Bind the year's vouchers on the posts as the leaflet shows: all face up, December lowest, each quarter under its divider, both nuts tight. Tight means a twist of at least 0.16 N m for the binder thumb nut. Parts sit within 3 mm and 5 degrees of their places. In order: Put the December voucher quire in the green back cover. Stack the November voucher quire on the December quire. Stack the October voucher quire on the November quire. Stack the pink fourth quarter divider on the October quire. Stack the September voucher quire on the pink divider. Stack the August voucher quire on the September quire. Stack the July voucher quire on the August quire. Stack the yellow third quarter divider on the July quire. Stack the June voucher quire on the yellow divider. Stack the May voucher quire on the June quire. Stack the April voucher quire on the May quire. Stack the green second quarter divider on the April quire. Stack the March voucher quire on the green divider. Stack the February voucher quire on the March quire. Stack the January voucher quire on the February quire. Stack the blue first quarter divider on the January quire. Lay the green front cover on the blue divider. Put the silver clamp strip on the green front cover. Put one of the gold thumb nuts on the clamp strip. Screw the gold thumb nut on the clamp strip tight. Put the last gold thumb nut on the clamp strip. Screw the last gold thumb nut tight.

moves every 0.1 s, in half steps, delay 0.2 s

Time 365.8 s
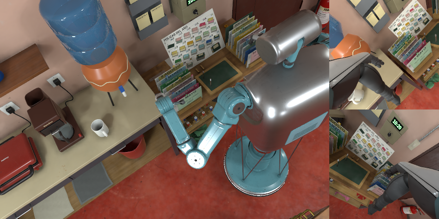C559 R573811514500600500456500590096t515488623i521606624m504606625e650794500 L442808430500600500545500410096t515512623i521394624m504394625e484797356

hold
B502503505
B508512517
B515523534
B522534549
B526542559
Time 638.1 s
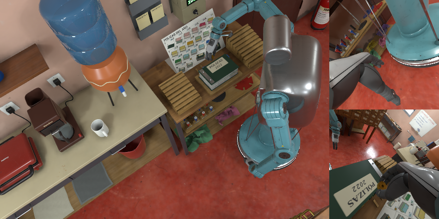C559 R510855541501600500439501421022t515528624i524565625m507566625e585801595 L564976389504599487532486406096t515512623i521394624m504394625e595861381

R449520446500472500500e425512453
R471536471500484502500
R489540491500494502500
R498534498t501511497i500496499m499493497
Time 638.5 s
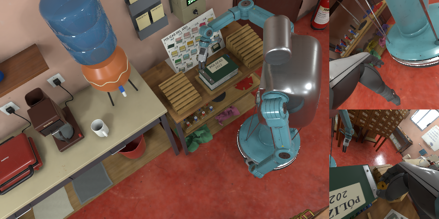C559 R497858528501600500461500408022t515528624i523565625m507566625e566805585 L564976389504599487532486406096t515512623i521394624m504394625e595861381

R498518500t501508498i500497499m500494498
R500508500
Rt501509498
hold
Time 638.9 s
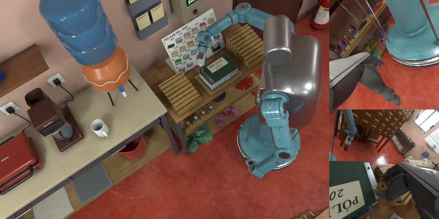C559 R495865526500600500463500407022t515528624i524565625m506566625e564808583 L564976389504599487532486406096t515512623i521394624m504394625e595861381

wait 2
R502502500
R502506502
R502508502
R500506502
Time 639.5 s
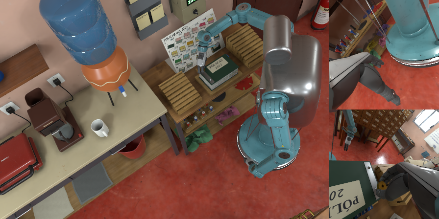C559 R495865526500600500463500407023t515528624i524565625m507566625e564808583 L564976389504599487532486406096t515512623i521394624m504394625e595861381

R500506500
R500506500
R502506500
R502506500
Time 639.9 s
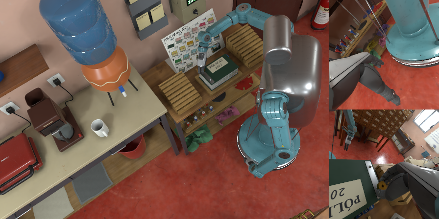C559 R496866527500600500463500407023t515528624i524565625m507566625e564809583 L564976389504599487532486406096t515512623i521394624m504394625e595861381

R500506500
R500506500i499497500
R498502500t501511498m499494498
R498504500t501513496i499496499
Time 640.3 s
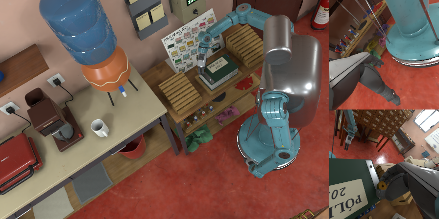C559 R496868527500600500463500407023t515528624i524565625m507565625e564809583 L564976389504599487532486406096t515512623i521394624m504394625e595861381

Rt501514496i499495498m499493497
R498500500
Ri499495499
Rt500514496
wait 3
R498500498500514500500
R498500498500530502500
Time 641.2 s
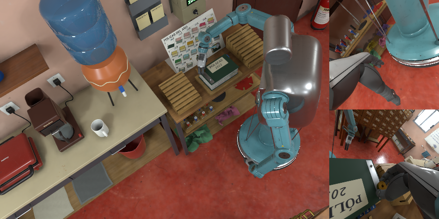C559 R496868527500600500463500407022t515528624i523565625m506565625e564810583 L564976389504599487532486406096t515512623i521394624m504394625e595861381

R498500498500546502500
R498500500500560500500
R498500500498566500500
R498500500498562500500
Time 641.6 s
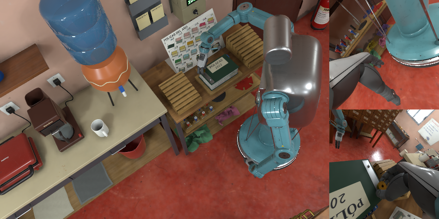C559 R496868527500600501446500416022t515528624i523565625m506565625e567809585 L564976389504599487532486406096t515512623i521394624m504394625e595861381

R498500500500540500500
hold
hold
hold
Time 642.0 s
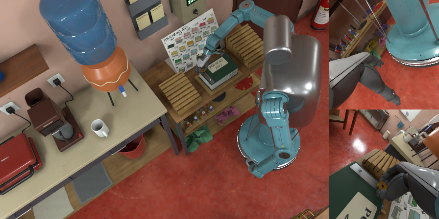C559 R496868527500600500417500444022t515528624i523565625m506565625e570808587 L564976389504599487532486406096t515512623i521394624m504394625e595861381

Rt500507498i500498499m500497499
Rt500499500i500499500m500499500
Ri500501500m500501500
Rt500499500i500502500m500502500
Rt500499500i500503500m500503500
Rt500498500i500503500m500503500
Rt500491500i500509500m500509500
Ri500509500m500509500
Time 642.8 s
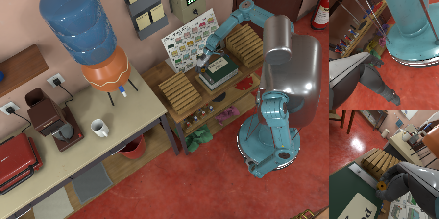C559 R496868527500600500417500445027t515525624i524567625m506567625e569808587 L564976389504599487532486406096t515512623i521394624m504394625e595861381

Rt500494500
hold
hold
hold
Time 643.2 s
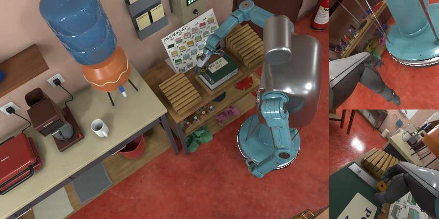C559 R496868527500600500417500445044t515517624i524576625m506576625e569808587 L564976389504599487532486406096t515512623i521394624m504394625e595861381

R498502498504500496500
R494508497510500483500
R491512495518500474500
R489514493520500472500
R489512493520500472500e444484455
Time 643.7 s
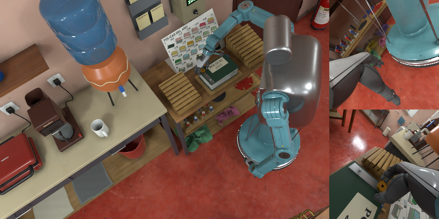C559 R495869527505600504417507445046t515516624i524577625m506577625e566807585 L564976389504599487532486406096t515512623i521394624m504394625e595861381

R491514495519500470500e443484451
R489510491516500476500
R486504481
R488500475
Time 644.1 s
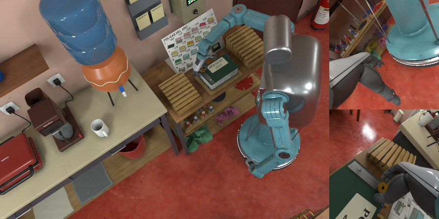C559 R494871526527595517421532448046t515516624i524577625m506577625e555804576 L564976389504599487532486406096t515512623i521394624m504394625e595861381

R489498473t501504500
R488498475t501508500
R482498478t500511500
R474498484t499513499
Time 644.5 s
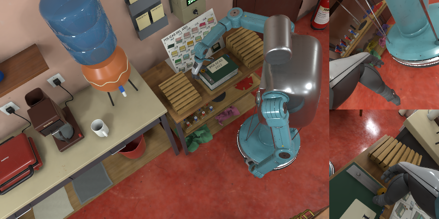C559 R493872522531593521423538449053t515508624i524577625m506577625e550804571 L564976389504599487532486406096t515512623i521394624m504394625e595861381

R471500495t496514499
R473500509t494511499
R478500518t492506499
R486500523t493501500
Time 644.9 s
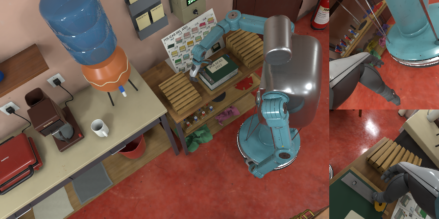C559 R489872518531593521423537449044t521518624i524577625m506577625e547805566 L564976389504599487532486406096t515512623i521394624m504394625e595861381

R494502525500500500500t494497500
R502502524t500494501
R512502521t501492501
R521502514t503491501
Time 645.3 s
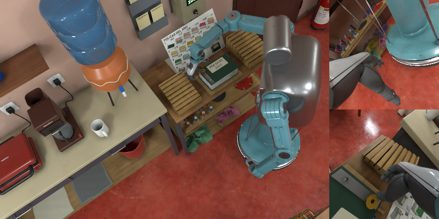C559 R485872522531593521423537449037t513524623i524577625m506577625e546805566 L564976389504599487532486406096t515512623i521394624m504394625e595861381

R525500506t504490501
R528500497t505489501
R527500485t507491501
R518500478t509495500
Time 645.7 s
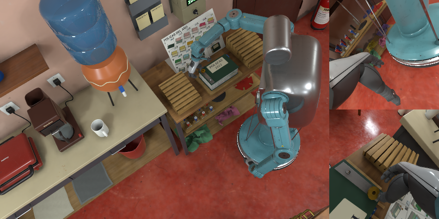C559 R488872526531593521423537449041t510520624i524577625m506577625e549805570 L564976389504599487532486406096t515512623i521394624m504394625e595861381

R510500473t509500500
R499500472t508504500e489494487
R489498473t505508500
R482498480t502510500
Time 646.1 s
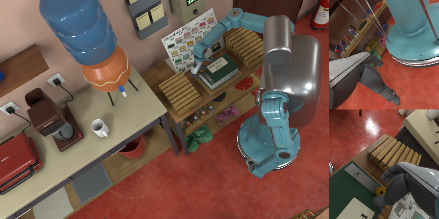C559 R492872523531593521423538449055t515507624i524577625m506577625e550805571 L564976389504599487532486406096t515512623i521394624m504394625e595861381

R477500488t499512500
R474500498t497511500
R475500508t495510500
R480500518t493506500
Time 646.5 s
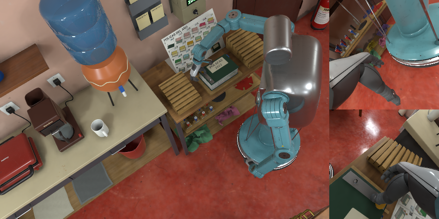C559 R490872519532593521423538449050t523512624i524577625m506577625e547805567 L564976389504599487532486406096t515512623i521394624m504394625e595861381

R488500525t491502500
R496502526t490499500
R506502526t491495500
R516502521t493492500
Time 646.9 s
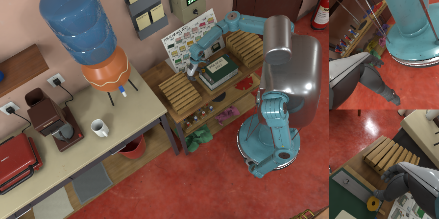C559 R486872521531593521423538449038t520524624i524577625m506577625e546805566 L564976389504599487532486406096t515512623i521394624m504394625e595861381

R521502514t497490500
R525502506t500489501
R526500496t503490501
R523500486t506491501
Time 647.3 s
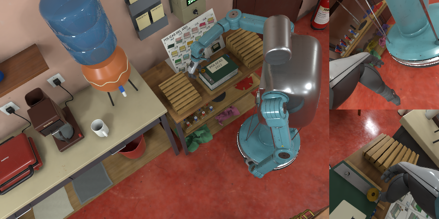C559 R488872525531593521423537449039t509523623i524577625m506577625e549805569 L564976389504599487532486406096t515512623i521394624m504394625e595861381

R516500476t508495501
R510500477t510499501
Rt510504500
Rt508507500
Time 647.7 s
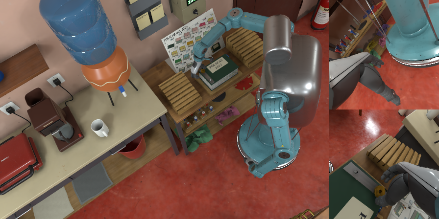C559 R492872524531593521423538449053t509509624i524577625m506577625e550805571 L564976389504599487532486406096t515512623i521394624m504394625e595861381

R497498494t505509500
Rt502510500
Rt501511500
Rt499511499
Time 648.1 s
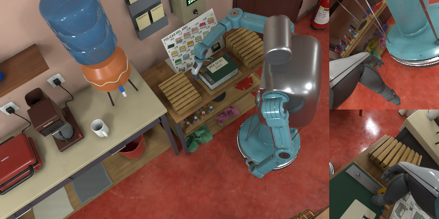C559 R493872523531593521423538449053t518509624i524577625m506577625e550805571 L564976389504599487532486406096t515512623i521394624m504394625e595861381

R495500494t498511499
R491500487t497511499
R484500481t496511499
R476498482t495512499
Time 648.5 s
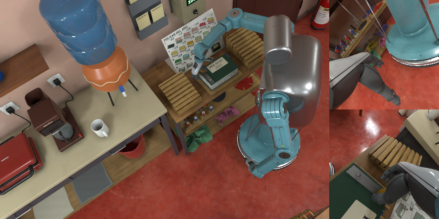C559 R493872522532593521423538449049t520512624i524577625m506577625e550805571 L564976389504599487532486406096t515512623i521394624m504394625e595861381

R473498490t493512499
R474500502t492508499
R477500512t492503500e493494491
R482500520t494498500
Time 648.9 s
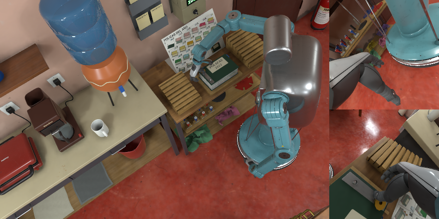C559 R489872518532593521423538449040t520522624i524577625m506577625e547805567 L564976389504599487532486406096t515512623i521394624m504394625e595861381

R490498521t498494501
R498500522t501492501
R508502521t502491501
R516500517t503491500
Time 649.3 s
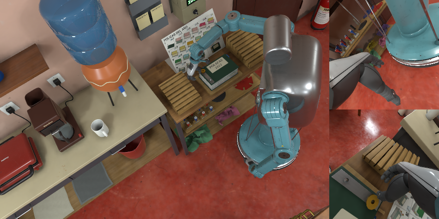C559 R486872522531593521423538449037t512525624i524577625m506577625e546805566 L564976389504599487532486406096t515512623i521394624m504394625e595861382

R523500510t503489500
R526500502t504489501
R527500491t506490501
R522500482t508494501
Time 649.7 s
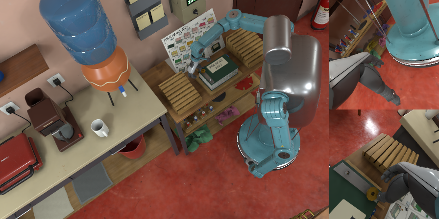C559 R488872526531593521423537449041t511521623i524577625m506577625e549805569 L564976389504599487532486406096t515512623i521394624m504394625e595861382

R514500475t509498500
R503500472t508503500
R495500472t505506500
R488498475t503509500
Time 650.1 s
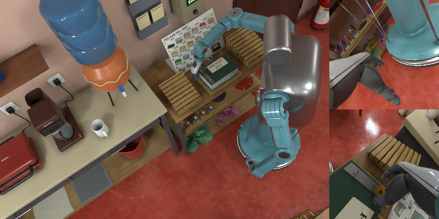C559 R492872524531593521423537449055t515507624i524577625m506577625e550805571 L564976389504599487532486406096t515512623i521394624m504394625e595861382

R480498484t500511500
R475500492t498512500
R474500502t495511500
R477500512t494509500
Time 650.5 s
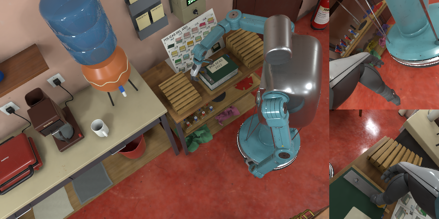C559 R490872519531593521423538449052t522509624i524577625m506577625e548805568 L564976389504599487532486406096t515512623i521394624m504394625e595861381

R482500522t492505500
R490500527t490501500
R500502526t490497500
R510502523t492494500e512492519
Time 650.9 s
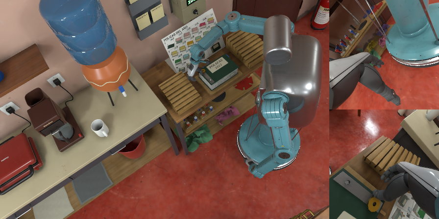C559 R486872520531593521422537449038t521524624i524577625m506577625e546806565 L564976389504599487532486406096t515512623i521394624m504394625e595861381

R520502518t494491500
R525500510t498489500
R526500500t501489501
R523500488t504490501
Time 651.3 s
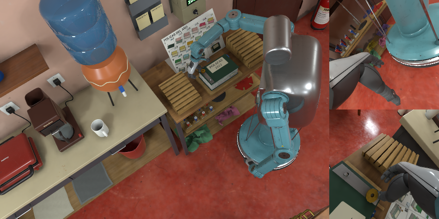C559 R487872525531593521423537449037t510525623i524577625m506577625e548805569 L564976389504599487532486406096t515512623i521394624m504394625e595861381

R520500480t507492501
R512500475t510496501
R501500472t511501501
R493500470t509506501
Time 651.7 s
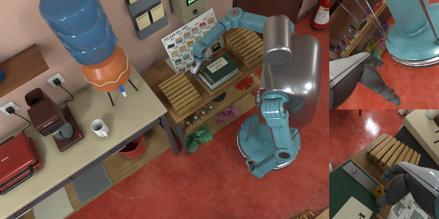C559 R492872525531593521423537449051t507511624i524577625m506577625e550804571 L564976389504599487532486406096t515512623i521394624m504394625e595861381

R491496471496498502500t507510500
R503492472493492509500t503513500
R518490480487488515500t499512499
R531492505484484520500t497506500
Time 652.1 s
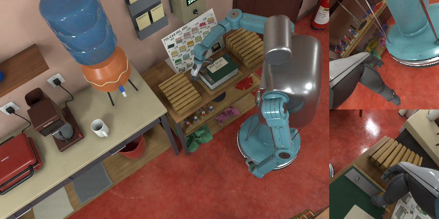C559 R491872519531593520423537448054t520507625i524577625m506577625e549805569 L564976389504599487532486406096t515512623i521394624m504394625e595861381

R529492529482482520500t496500500
R520492538482482520500
R507492537480482520500t498498500
R501494532482480520500
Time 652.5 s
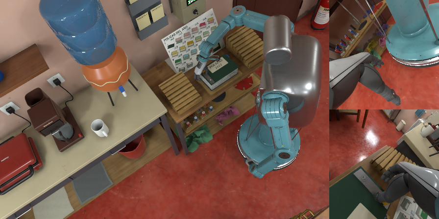C559 R496871520516598513425521437044t517518624i524577625m506577625e557806578 L564976389504599487532486406096t515512623i521394624m504394625e595861381

R494494525486484517500
R495496513491492509500
hold
R500500500500500500500
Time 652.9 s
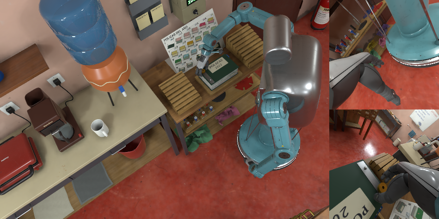C559 R496869526501600501433502426045t516516624i524577625m506577625e567809585 L564976389504599487532486406096t515512623i521394624m504394625e595861381

hold
hold
hold
Rt500502500i500499500m500499500
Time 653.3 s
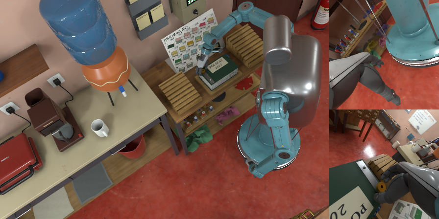C559 R495869526500600500434500425045t516516624i524577625m506577625e568809586 L564976389504599487532486406096t515512623i521394624m504394625e595861381

R502502500t500507500i500494500m500494500
Rt500512500i500489500m500489500
Rt500511500i500489500m500489500
Rt500510500i500489500m500489500
Rt500501499i500502500m500501500
Rt500510497i499500499m500499498
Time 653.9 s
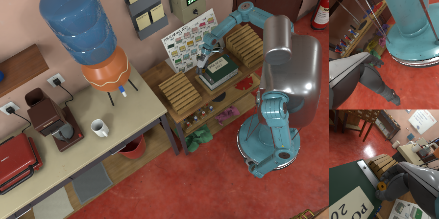C559 R496869526500600500434500425027t516525625i524567625m506567625e568809586 L564976389504599487532486406096t515512623i521394624m504394625e595861381

Rt501521493i498494497m500494496
Rt502526491i499490497m500490496
R498498498i499491497
Rt502526491i499489497m499488496
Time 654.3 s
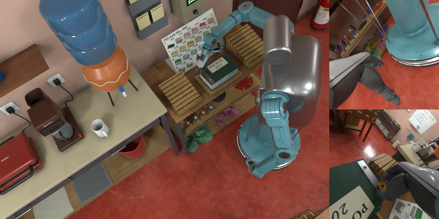C559 R496869527500600500434500425022t516528624i523565624m506565624e568809586 L564976389504599487532486406096t515512623i521394624m504394625e595861381

hold
hold
R498498498500502500500
R498498498500512500500e500490502
R498498498500524502500
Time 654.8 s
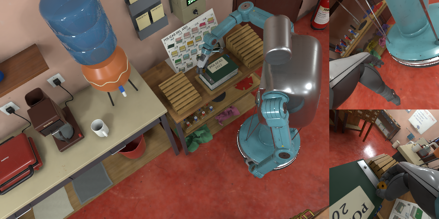C559 R496869526500600500434500425020t516529624i524564624m505564624e568809586 L564976389504599487532486406096t515512623i521394624m504394625e595861381

R498498498500530502500
R498498498498532500500
R496498498498532500500
R498498500500532500500
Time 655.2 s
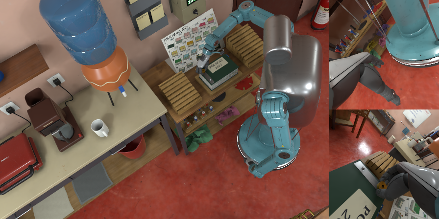C559 R496869526500600500424500436020t516529624i524563624m505564624e569808587 L564976389504599487532486406096t515512623i521394624m504394625e595861381

R498498500500532500500
R498498500500532500500
R498498500500532502500
R498498500500530502500
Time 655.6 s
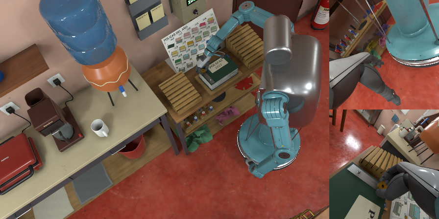C559 R496869526500600500411500455020t516529624i524563624m505564624e570809587 L564976389504599487532486406096t515512623i521394624m504394625e595861381

R498498500500530500500t501526490
R498498500500532500500
R498498500500532500500e487504491
R498498500500530500500
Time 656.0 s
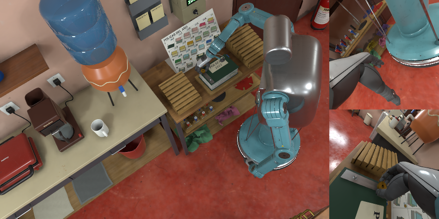C559 R496869526500600500403500476020t516529624i524563624m505564625e569812586 L564976389504599487532486406096t515512623i521394624m504394625e595861381

R498498500500530500500
R498498500500532500500
R498498500502532500500
R498498500502530500500
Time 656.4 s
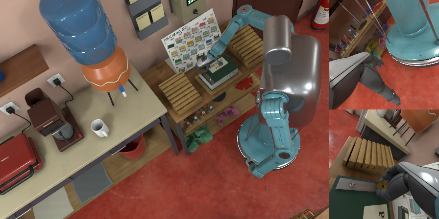C559 R496869526500600499400500499020t516529624i524563624m505565625e567814584 L564976389504599487532486406096t515512623i521394624m504394625e595861381

R500498502500530500500
R500498502500532500500
R500498500500532500500
R500498500500530500500
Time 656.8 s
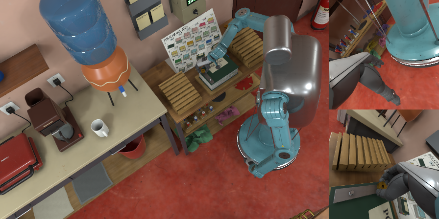C559 R496869526500600500402500522020t516529624i524563624m505565625e564816580 L564976389504599487532486406096t515512623i521394624m504394625e595861381

R500498500500530500500e480502480
R500498502500532500500
R500498502502532498500
R500498500502530498500
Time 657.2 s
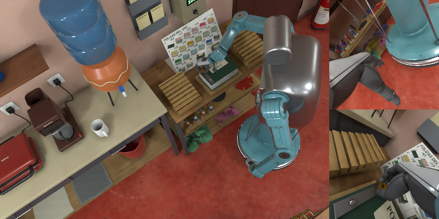C559 R496869526499600499410500543020t516529624i524563624m505565625e560818576 L564976389504599487532486406096t515512623i521394624m504394625e595861381

R500498500500530500500
R500498500500528500500
R500498502500518500500t501525491m500487495
hold
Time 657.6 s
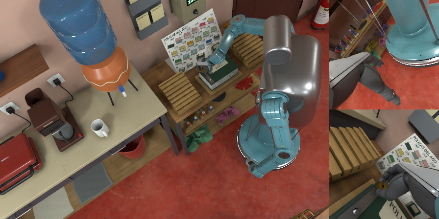C559 R496869526500600500422500563020t516529624i524563624m505565625e556820572 L564976389504599487532486406096t515512623i521394624m504394625e595861382

hold
R502498500t501519494i499492498m500490496
Rt500507498i499497499m500497498
Rt500499500i500501500m500501500
Rt500499500i500501500
Rt500499500i500501500m500501500
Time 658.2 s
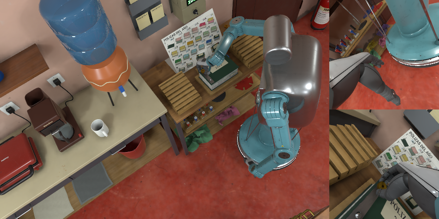C559 R496869526500600500428500569021t515529624i524564625m506566625e555821570 L564976389504599487532486406096t515512623i521394624m504394625e595861381

Rt500498500i500502500m500502500
R500500500t500494500i500506500m500505500
Rt500489500i500512500m500510500
Rt500491500i500509500m500508500
